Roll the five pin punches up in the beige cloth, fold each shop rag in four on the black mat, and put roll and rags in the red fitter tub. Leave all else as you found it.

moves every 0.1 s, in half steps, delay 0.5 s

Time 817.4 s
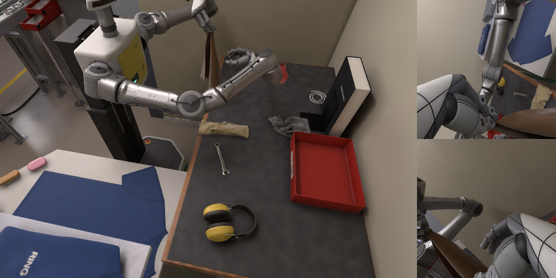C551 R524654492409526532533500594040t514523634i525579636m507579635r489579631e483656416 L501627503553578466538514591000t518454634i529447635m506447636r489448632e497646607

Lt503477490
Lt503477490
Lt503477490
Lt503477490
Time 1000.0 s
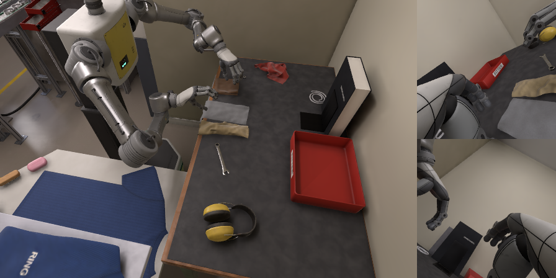C551 R498686456589546498546411500079t511503634i525598636m507599636r489599631e438667374 L530687496520595476438531572054t513484634i525414636m507413635r489413631e479665609

R475540531499496494500 L535484515504480505500
R483542530499496494500 L534488517504482505500
R491542528500496496500 L533488520503482503500
R496542526501496497500e504522527 L532488523503480503500
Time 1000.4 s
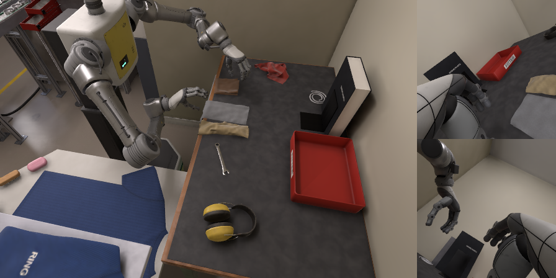C551 R488694465593537503537407501079t511503634i525598636m507599636r489599631e434680380 L539683499520596482428526564054t513484634i525414636m507413635r489413631e483662606

R500544524e505520526 L531488525503480503500
R502548523500496500500e504520527 L532490527502480504500
R504552523 L532492532502480505500
R506554522 L530492532504482505500
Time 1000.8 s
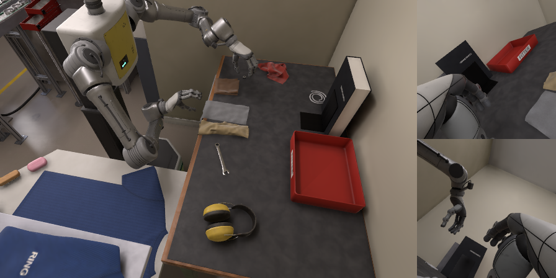C551 R484703472595531505531405502079t511503634i525598636m507599636r489599631e432689387 L547681503518598488418521554054t513484634i525414636m507413635r489413631e486659603

R505550520499498503500 L525492530503484503500
R503542516499496503500 L521492526501486502500
R501530511 L515494518501488502500
R501520506e504506514 L510496513
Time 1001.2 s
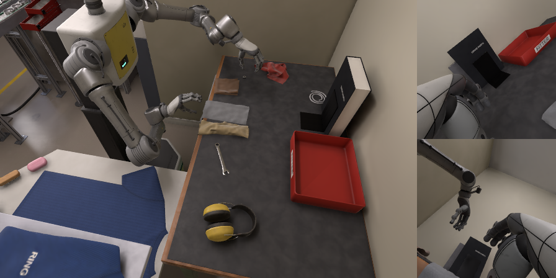C551 R484714477595530508530405502079t511503634i525598636m507599636r489599631e432694393 L554679509516598492410518541054t513484634i525414636m507413635r489413631e487656602

R500510504 L503498507502496499500
hold
hold
hold
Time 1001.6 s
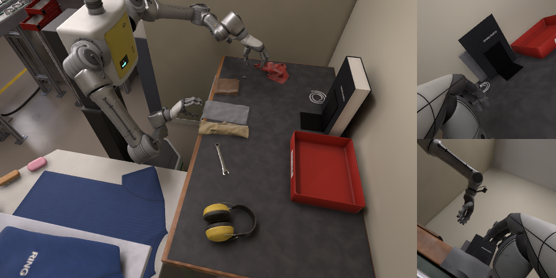C551 R486724482595530509530405503079t511503634i525598636m507599636r489599631e431698398 L560678515514599495406514530054t513484634i525414636m507413635r489413631e488655602

hold
R507498497
R515498493
R517498494
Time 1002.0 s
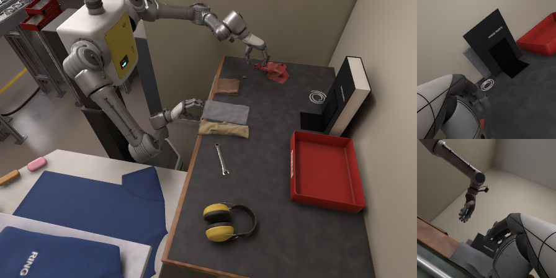C551 R486726482595531510531405503079t511503634i525598636m507599636r489599631e432698399 L561678517514599496405514528054t513484634i525414636m507413635r489413631e488655602

R515498495
R514498496
R514496496
R514496498
R516498497
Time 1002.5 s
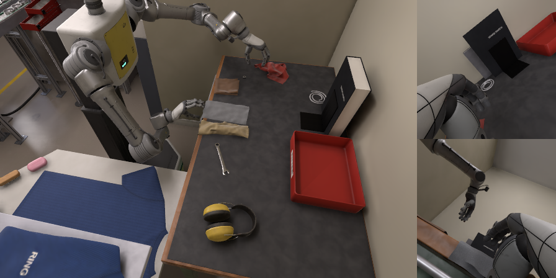C551 R488726482595531510531405503079t511503634i525598636m507599636r489599631e432697398 L561678517514599496405514528054t513484634i525414636m507413635r489413631e488655602

R515498495
R514496496e513490500
R514494496
R516494497
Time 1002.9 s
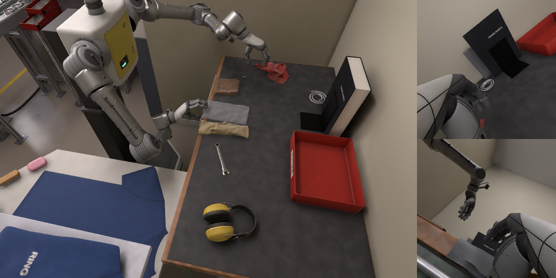C551 R492726481595531510531405503079t511503634i525598636m507599636r489599631e434696398 L561678517514599496405514528054t513484634i525414636m507413635r489413631e488655602

R516494497
R515494495
R509490496
R500486500t500501500i500499500m500499500r500499500
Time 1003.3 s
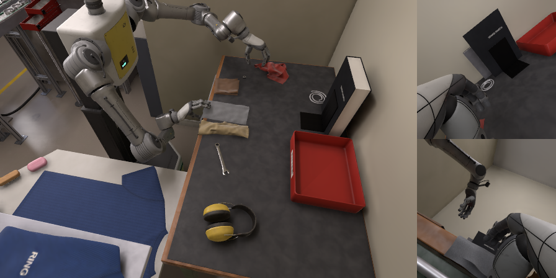C551 R496726480595531510531405503079t511503634i525598636m507599636r489599631e436695398 L561678517514599496405514528054t513484634i525414636m507413635r489413631e488655602

R494488501t500505500r500496500
R489494501t500509500i500496500m500498499r500494500
R485496500t501515500i500494500m500496499
R484494503t501516500i499493500m500496500r500497500
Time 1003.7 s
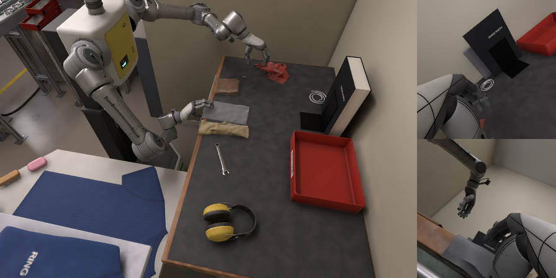C551 R499725479595531510531405503079t511503634i525598636m507599636r489599631e437694397 L561678517514599496405514528054t513484634i525414636m507413635r489413631e488655602

R486492502t501519500i499492500m500495500r500497500
R486492502t501515500i500496500r500496500
R487492501t501517500i500496500m500496500r500496500
R489492501t501512500i500499500r500496500
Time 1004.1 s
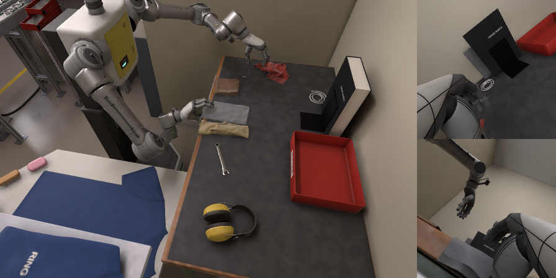C551 R498723480595531510531405503076t511504634i525596636m506597635r489595631e436694397 L561678517514599496405514528054t513484634i525414636m507413635r489413631e488655602

R491496500t500498500i500503500m500499501r500501500
R491496500t500499500i501502500m500499501r500501500
R491496500t500500499m500499500r500501500
R491498500t500501500i500498500m500498500r500498500e505496502
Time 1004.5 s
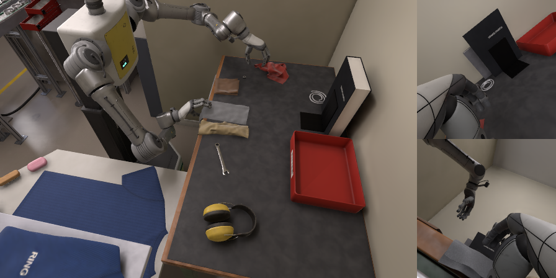C551 R496723480595531510531405503063t512511634i524588636m506592635r489591631e435694397 L561678517514599496405514528054t513484634i525414636m507413635r489413631e488655602

R493498499i500499500r500496500
R496498500t500507500i499496500m500497500r500494500
R496498500t500503500i500498500r500498500
R494498501r500497500
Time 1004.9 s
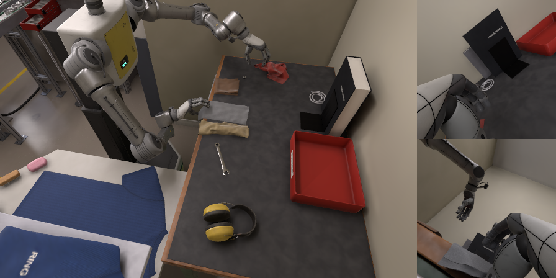C551 R494722480595531510531405503061t512512634i525589636m506590636r489590631e435694396 L561678517514599496405514528054t513484634i525414636m507413635r489413631e488655602

R493498499t500510499i500493499m500496499r500495500
R493498499t500502500i500497500m500497500r500497500
R494498501t501503500i500495500m500495500r500497500
R494498501t500502500m500499500r500497500
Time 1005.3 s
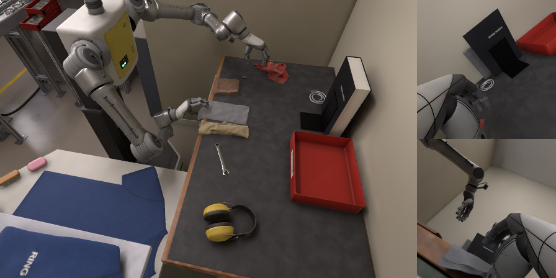C551 R493722480595531510531405503055t513516634i525587636m506587636r489585631e435694396 L561678517514599496405514528054t513484634i525414636m507413635r489413631e488655602

Rt500508499i500495500m500498500r500496500
R497498499t500499500i500499500r500499500
Rt500499500i500498500r500499500
hold
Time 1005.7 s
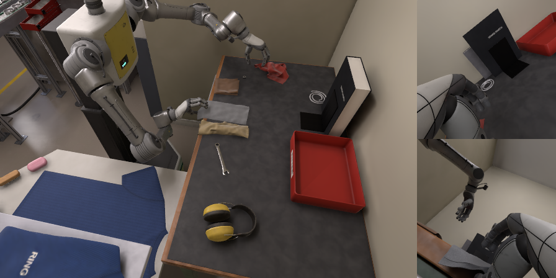C551 R492722480595531510531405503045t514522634i525582635m506584635r489581631e435694396 L561678517514599496405514528054t513484634i525414636m507413635r489413631e488655602

R497498499t500505500i500496500m500499500r500496500
Rt500500501i500498500r500499500
Rt500502500i500498500m500495500r500499500
R497498499t500501500i500499500m500499500r500499500
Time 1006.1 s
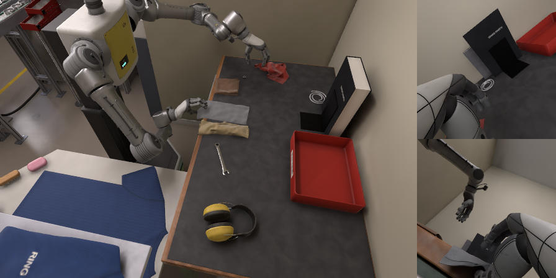C551 R492722481595531510531405503039t514524634i525578636m506581635r489579631e435694396 L561678517514599496405514528054t513484634i525414636m507413635r489413631e488655602

Rt501510498i500494499m500498499r500495500
Rt500501500i500498500m500499500r500499500
R497498499t500501500m500495500r500499500
Rm500496501
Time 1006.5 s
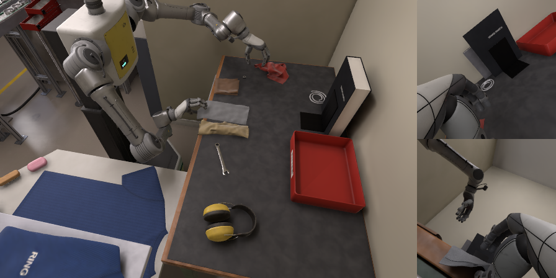C551 R492721481595531510531405503037t514525634i525576636m506580635r489576631e435694396 L561678517514599496405514528054t513484634i525414636m507413635r489413631e488655602

Rt500501500i500499500m500501500r500498500
Rt501509498i500494498m500500499r500495500
Rt500501500i500498500m500498500r500498500
Ri500501500m500499500r500498500
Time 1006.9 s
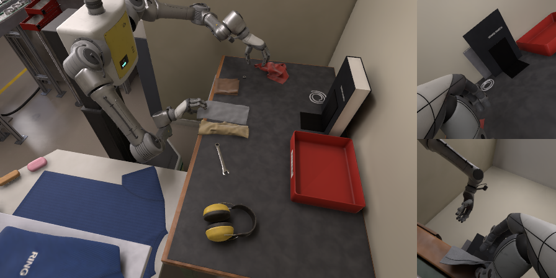C551 R492721480595531510531405503030t515528634i525573635m506577635r489574631e435694396 L561678517514599496405514528054t513484634i525414636m507413635r489413631e488655602

R496498500t500501500i500499500m500499500r500498500
Rt500499500i500500501m500499500r500501500
R497498499i500501500m501500500r499500500
Rt500505499i500498500m500498500r500498500
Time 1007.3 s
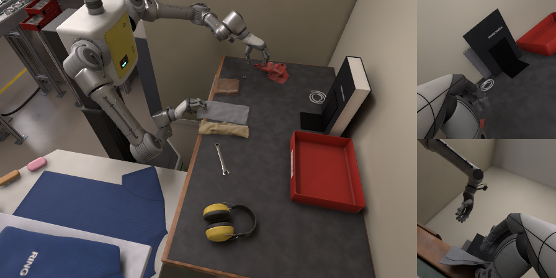C551 R492721480595531510531405503024t516532633i525570634m506576635r489571631e435694396 L561678517514599496405514528054t513484634i525414636m507413635r489413631e488655602

Rt500499501i500498500m500499500r500498500
Rt500502501m500496500
Rt499499500m500499500r500499500
Rt501509498i500495499m500497500r500496500
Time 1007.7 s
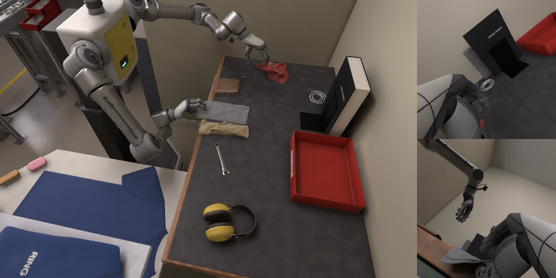C551 R491721480595531510531405503025t515531633i525570636m506573635r489571631e434694396 L561678517514599496405514528054t513484634i525414636m507413635r489413631e488655602

Rt500502500i500498500r500499500
R497498499t500501501m500496500r500499500
Rt499500500i500498500m500499500r500497500
R496498500t500499500i501500500r500499500
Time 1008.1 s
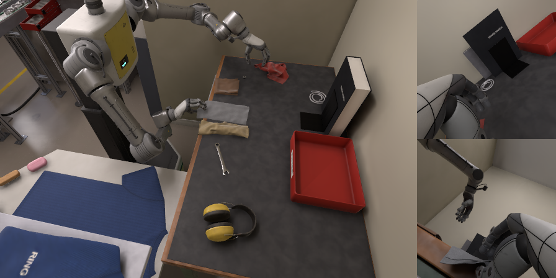C551 R491721480595531510531405503021t516532634i525569636m507571635r489569631e434694396 L561678517514599496405514528054t513484634i525414636m507413635r489413631e488655602

Rt500501500i500499500m500497500
R497498499t500503500i500499500m500499500r500497500
Rt500499500i499500500r500501500
Rt499500500i500499500m500499500r500499500
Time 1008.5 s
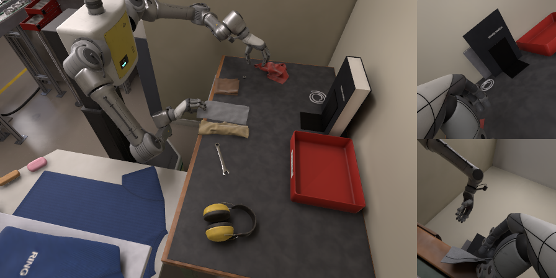C551 R491721480595531510531405503016t516535634i525566635m507568635r489566631e434694396 L561678517514599496405514528054t513484634i525414636m507413635r489413631e488655602

Rt500505499i500496499m500498500r500497500
R496502500t500500501i500499500m500499500r500498500
R496506500t500502500i500497500m500497500r500495500
R496504500t500502501i500497501m500496500r500494500
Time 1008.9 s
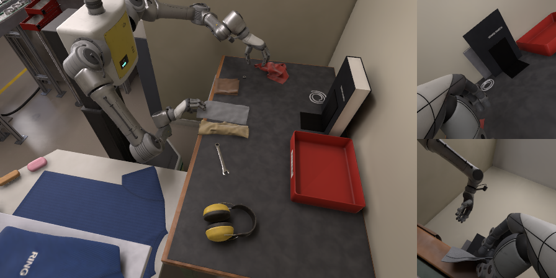C551 R491721480595531510531405503014t516536634i525565635m507567635r489565631e434694396 L561678517514599496405514528054t513484634i525414636m507413635r489413631e488655602

Rt501504500i500496500m500495500
Rt501504500i500495500m500495500r500494500
Rt501505500i500494500m500495500r500494500
Rm500495500
Rt501504500i500494499m500495500
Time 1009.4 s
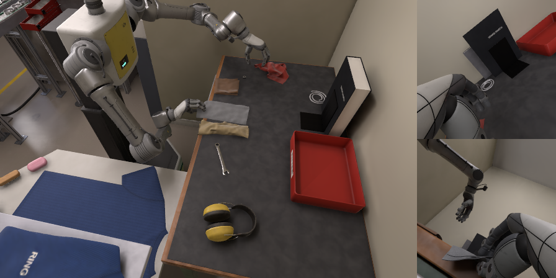C551 R491722480595531510531405503008t516538634i525562635m506564635r489560632e434695396 L561678517514599496405514528054t513484634i525414636m507413635r489413631e488655602

Rt501506500i500494498m500495500
Rt501507499m500494499
Rt501510497i498493498m500497499
Rt503521492i496488495m499493496
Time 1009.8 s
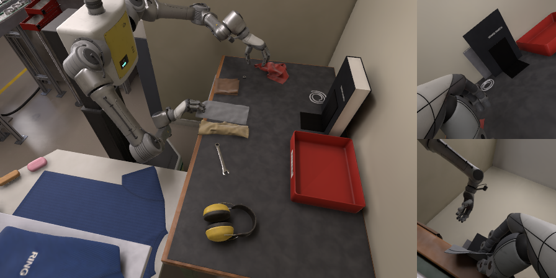C551 R491722480595531510531405503000t517542635i525557636m507558635r489553632e434695396 L561678517514599496405514528054t513484634i525414636m507413635r489413631e488655602

Rt504530487i494483493m499491495
Rt504532487i495484493m499491495
Rt504532486
Rt504531487i493487494
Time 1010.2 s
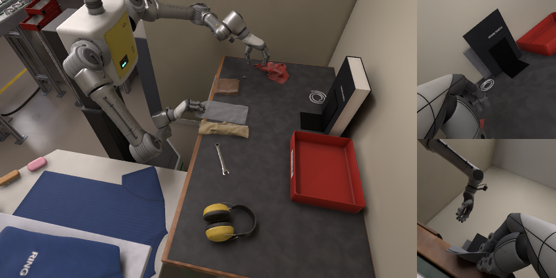C551 R491722480595531510531405503000t517542636i527555636m507556637r489552632e434695396 L561678517514599496405514528054t513484634i525414636m507413635r489413631e488655602

Rt504530487i494485493
Rt504530487i495483492
Rt504530487
Rt504529487
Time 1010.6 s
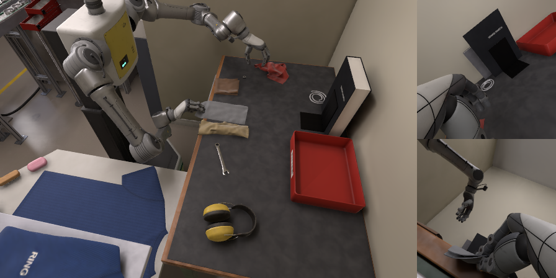C551 R491722480595531510531405503000t517543635i528552635m506555636r489551632e434695396 L561678517514599496405514528054t513484634i525414636m507413635r489413631e488655602

Rt504529487i493484493
Rt504529487
R499496498501500502500t504529487
R499490498502500505500t504529487
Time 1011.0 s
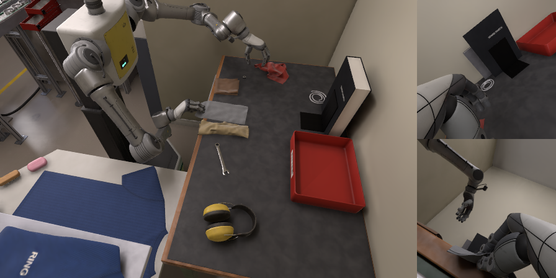C551 R491722480595531510531405503000t517543635i527554636m506555636r489551632e434695396 L561678517514599496405514528054t513484634i525414636m507413635r489413631e488655602

R502484499502500510500t504529487
R502478499501500513500t504529487
R505472498503500516500t504529487
R509468496506500522500t504529487e512476479
R514464496506500523500t504529487
